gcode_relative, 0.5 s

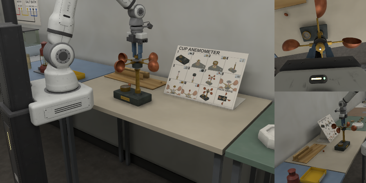R 470 -44 261, 0 0 -100, 8 -100 0, 31. Base. Camera -444 -1187 594, 58 74 -34, 78 -63 -2

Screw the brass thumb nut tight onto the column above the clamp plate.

G91 G1 X0.0 Y-0.1 Z0.0 A0.3 B0.0 C-0.1 S45.7
